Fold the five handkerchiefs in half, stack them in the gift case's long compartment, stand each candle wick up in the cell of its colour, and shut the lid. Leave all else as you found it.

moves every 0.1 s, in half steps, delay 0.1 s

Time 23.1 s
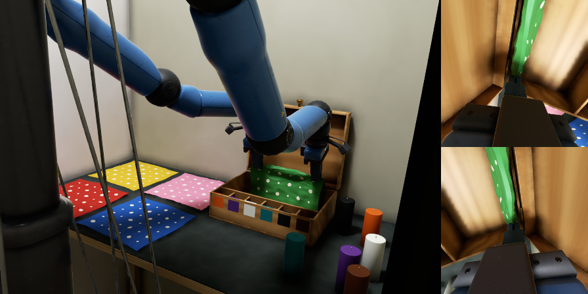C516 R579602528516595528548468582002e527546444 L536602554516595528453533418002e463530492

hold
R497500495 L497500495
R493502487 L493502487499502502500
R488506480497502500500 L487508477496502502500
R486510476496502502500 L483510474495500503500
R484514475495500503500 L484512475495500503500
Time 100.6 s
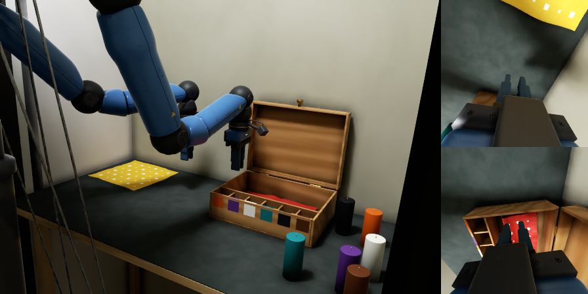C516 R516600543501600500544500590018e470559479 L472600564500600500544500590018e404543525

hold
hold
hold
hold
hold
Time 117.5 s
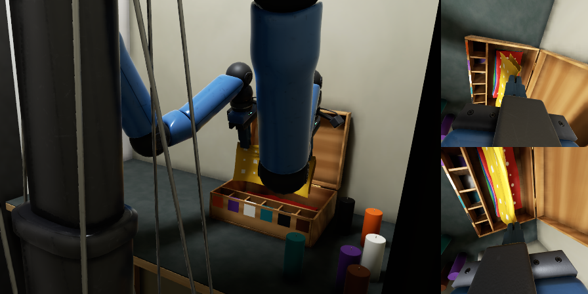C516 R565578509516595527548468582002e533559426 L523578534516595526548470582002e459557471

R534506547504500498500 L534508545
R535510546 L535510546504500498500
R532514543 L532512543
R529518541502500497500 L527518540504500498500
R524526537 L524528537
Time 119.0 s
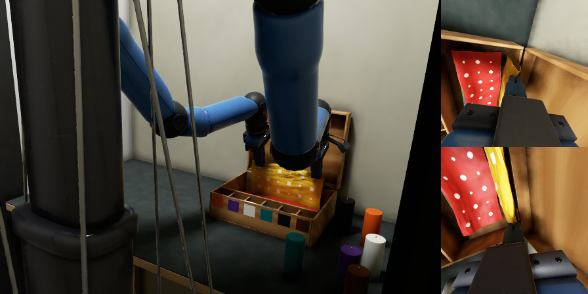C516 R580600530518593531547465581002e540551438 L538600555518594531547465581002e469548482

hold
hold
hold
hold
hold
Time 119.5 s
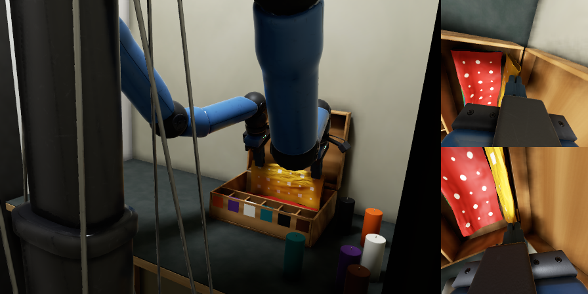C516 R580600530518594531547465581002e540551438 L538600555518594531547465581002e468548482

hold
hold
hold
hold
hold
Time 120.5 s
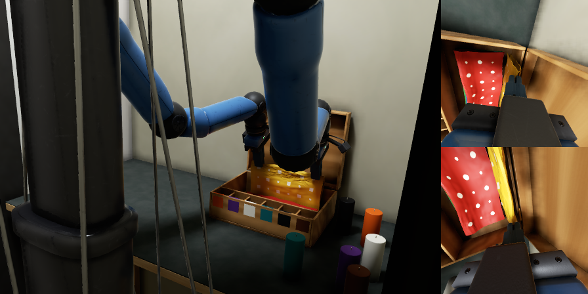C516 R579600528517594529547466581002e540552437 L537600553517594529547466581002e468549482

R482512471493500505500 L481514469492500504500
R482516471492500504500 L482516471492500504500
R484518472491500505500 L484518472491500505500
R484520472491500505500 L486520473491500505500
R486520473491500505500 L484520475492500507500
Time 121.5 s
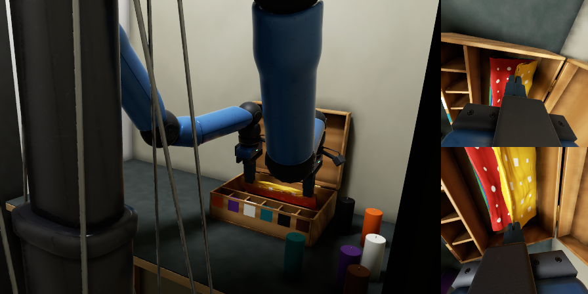C516 R570610514508599513550484585002e537556431 L528610538508599514550484585002e464553477

R486524476491500505500 L486524476491500505500
R487524474489500507500 L486524476489500507500
R489524476489500507500 L486524476488500506500
R487522477491500505500 L487522477489500504500
R489518481492500504500 L488518480493500505500
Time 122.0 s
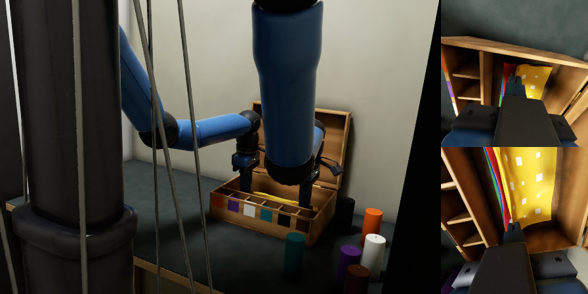C516 R566617507502600504550495586002e536557430 L524617532503600504551495586002e463554476

R491512485495500503500 L491512485495500503500
R495506493496500502500 L495506493
L498500499499500502500
R500498500
hold
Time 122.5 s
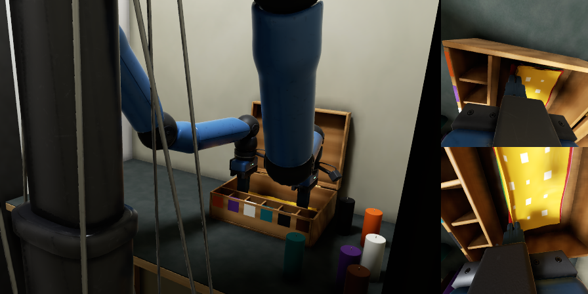C516 R565620504500600499550501586002e536557430 L522620529500600500551500586002e463554476

R500500500500500500516 L500500500500500500516
hold
hold
hold
hold
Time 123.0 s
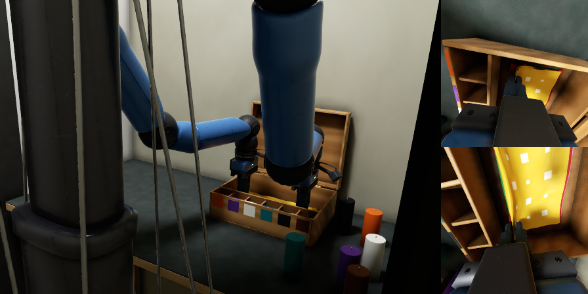C516 R565620504500600499550501586017e536557430 L522620529500600500551500586010e463554476

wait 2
R500500497 L498500499
R498500496 L498500496
R497498495 L497500495
R495498493 L497498495
R497496495 L497496495
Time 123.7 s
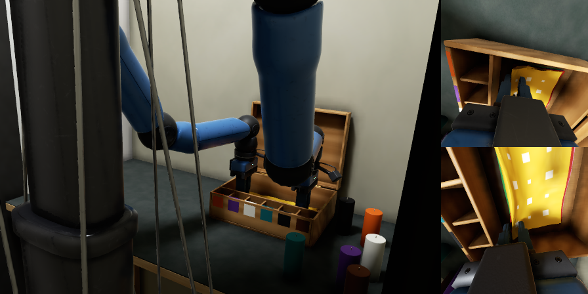C516 R564620503500600499550501586018e536557429 L522620528500600500551500586018e462554475

R498492496 L498490496
R500478497 L500476497
R500460500 L500462500
R502442504 L500444503
R502436504 L502436504
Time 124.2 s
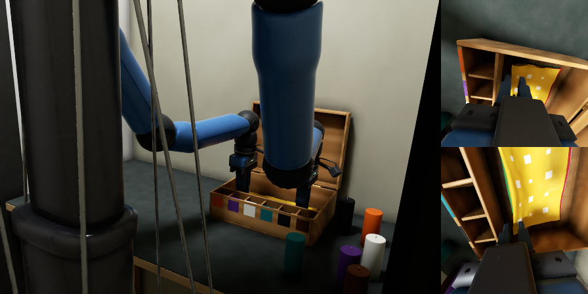C516 R564615502500600499550501586018e535558428 L522615527500600500551500586018e462555474

R502454501 L502454501
R500476500500500500500 L500476500
R500482500 L500480500
R500478500 L502476501
R500484500 L500484500
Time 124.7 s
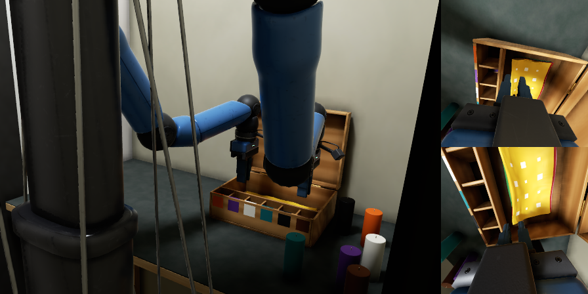C516 R564604503500600500550500586018e536557429 L522604528500600500551500586018e462555475

hold
hold
hold
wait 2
R498490499e500492500 L500490500e498492499
R498474499e500476500 L500476500e498476499
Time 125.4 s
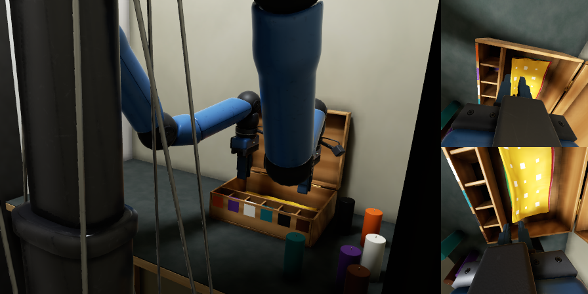C516 R564602503500600500550500586018e536557430 L522602528500600500551500586018e463554475

R500460500e500462500 L500460500e500464500
R500450500e502458501 L498450499e500460500
R500450497e502460501 L498450499e500460500
R498458499e500460500 L498458499e500460500
R500462500e500460500 L500460500e500460500
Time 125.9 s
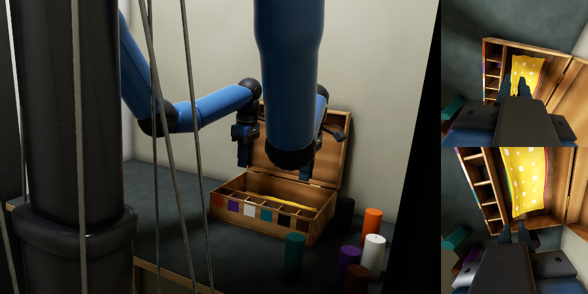C516 R564591503500600500550500586018e536548430 L522591528500600500551500586018e463545476

R500462500e500460500 L500462500e500460500
R500462500e500460500 L500464500e498460499
R500472500e500460497 L500472500e498462499
R500486500e500476497 L498486499e498476499
hold
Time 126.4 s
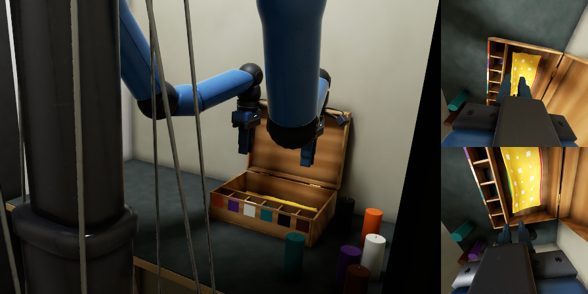C516 R564581503500600500550500586018e536536430 L522581528500600500551500586018e463534475

hold
R500498500
hold
hold
R502498497500508500500 L493498499
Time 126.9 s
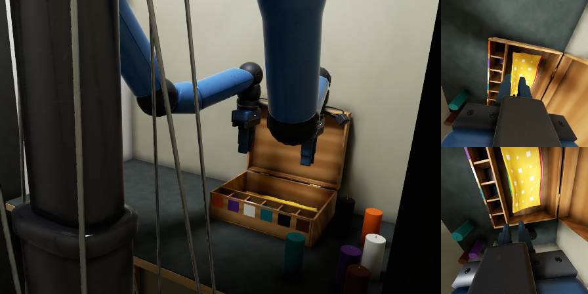C516 R564581503500600500550500586018e536536430 L522581528500600500551500586018e462533475

R508498493500516500503 L483498499
R512500492500526500500 L470498499
R516500490500532500506 L463500499
R519500489500536500500 L458500498
R519502489500538500508 L457500499
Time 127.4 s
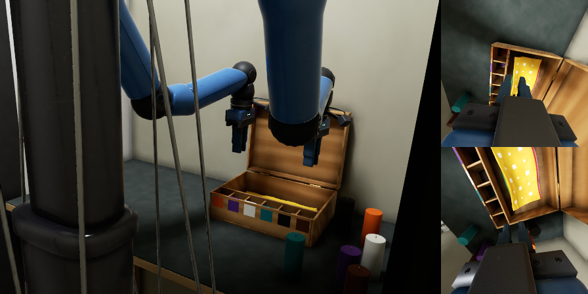C516 R567581501500600500565500576018e537536429 L516581528500600500551500586018e459536474

R517502488500536500500 L459500501
R517502488500536500500 L459500501
R519502489501536498500 L460500499
R519502489501536498505 L458500498
R516502490500536500500 L460500499
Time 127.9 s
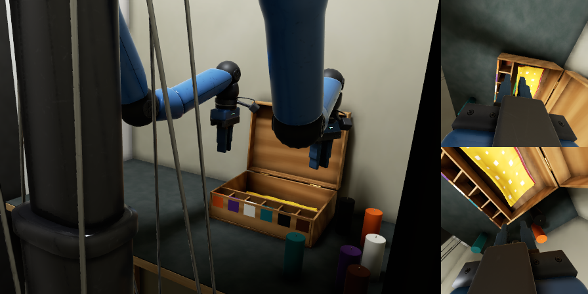C516 R572582498500600500588500548026e538536427 L504581528500600500551500586018e451539470

R516502490500536500500 L460500499
R519502489500536500500 L460500499
R519504489500536500505 L460500499
R517504488500536500500 L460500499
R517504488500538500500 L461500497
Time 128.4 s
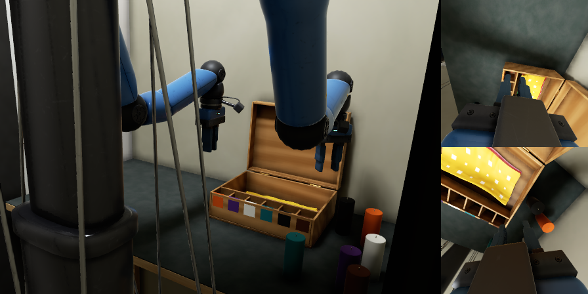C516 R577583496500600500599500515036e540537426 L493581528500600500551500586018e445542467

R516504490500538500500 L461500497
R516504490500536500505 L460500499
R517504488500536500500 L462500500
R517504491500536500500 L463500499
R517504491500536500500 L463500499
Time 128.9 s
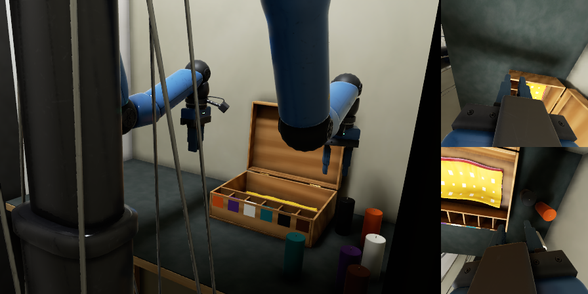C516 R582584492500600500598500479041e541537424 L482581527500600500551500586018e440543463

R517504491500536500504 L461502497
R516506490500536500500 L462500496
R516504490500536500500 L462500496500502500500
R516504490500536500500 L463500499500506500500
R516506490500536500504 L463500499500508500500
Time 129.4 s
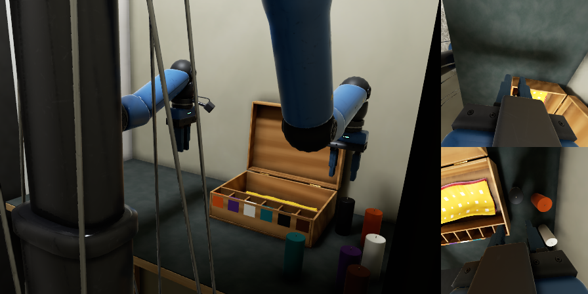C516 R586586490500600500585500447045e543537423 L472582527500600500551500586018e435545459

R517506491498536499500 L464500497500510500500
R517506491498536499500 L464502497500510500500
R516506492500536500500 L464502497500510500500
R516508492500536500503 L462502496500510500500
R517508491500536500500 L464500497502508501500
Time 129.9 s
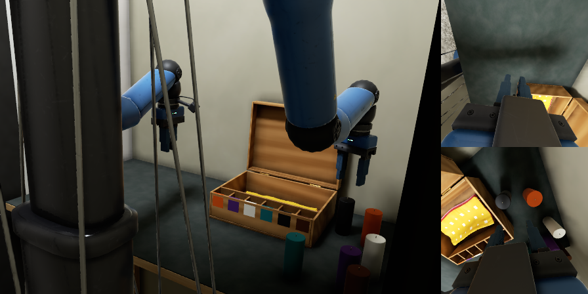C516 R591588487500600500561500421049e544537423 L462582526501600500559500581018e432545455

R517508491501536498500 L464500497502508501500
R516508492501536498500 L464502497499510502500
R516510492500536500504 L464502497499510502500
R518510494500536500500 L464502497500510500500
R518510494500536500500 L465502495500510500500
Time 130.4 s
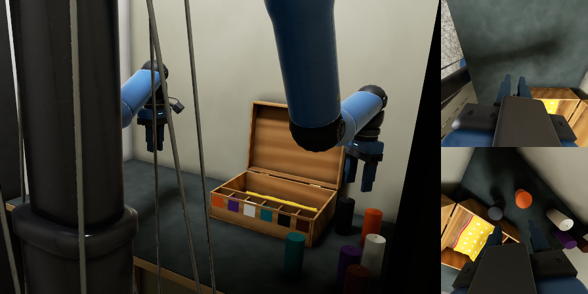C516 R596590485500600500530500405056e546536423 L452582525500600500566500575018e430546451

R518510494500536500500 L465502495500508500500
R516510492500536500503 L465502495500508500500
R516512492500536500500 L467502497500510500500
R518512494500538500500 L467502497502510501500
R517512495500538500500 L465502495502510501500
